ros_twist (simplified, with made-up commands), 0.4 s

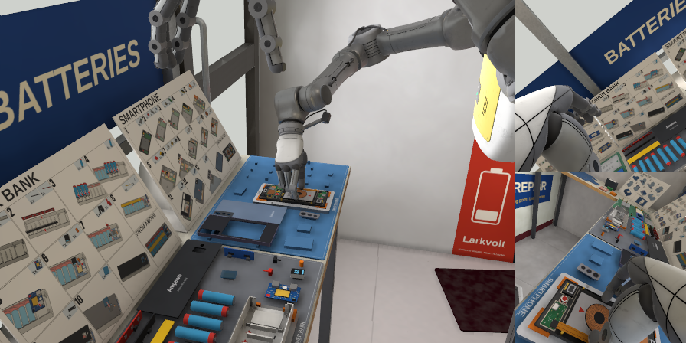R 500 -58 882, -17 2 -98, 3 100 1, 26, tips 15 22 122, 16 81 124, 7 47 80, -11 44 71. L 483 506 1346, 0 0 -100, -100 0 0, 104, tips 9 10 133, 25 -112 135, 6 -113 135, -11 -113 131. Base. Camera 299 1016 1464, 25 -87 -43, -96 -27 -1

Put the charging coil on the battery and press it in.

right_twist: {linear: {x: 0.001, y: 0.001, z: 0.007}, angular: {x: 0.00, y: 0.00, z: 0.00}}
right_gripper: {position: 0.032}
right_thumb: {thumb_x: -0.001, thumb_y: -0.002, thumb_z: 0.000}
right_index: {index_x: 0.000, index_y: 0.000, index_z: 0.000}
right_middle: {middle_x: 0.000, middle_y: 0.000, middle_z: 0.000}
right_ring: {ring_x: 0.000, ring_y: 0.000, ring_z: 0.000}
left_twist: {linear: {x: 0.000, y: 0.000, z: 0.000}, angular: {x: 0.00, y: 0.00, z: 0.00}}
left_gripper: {position: 0.104}
left_thumb: {thumb_x: 0.000, thumb_y: 0.000, thumb_z: 0.000}
left_index: {index_x: 0.000, index_y: 0.000, index_z: 0.000}
left_middle: {middle_x: 0.000, middle_y: 0.000, middle_z: 0.000}
left_ring: {ring_x: 0.000, ring_y: 0.000, ring_z: 0.000}
cmd_vel: {linear: {x: 0.000, y: 0.000}, angular: {z: 0.000}}
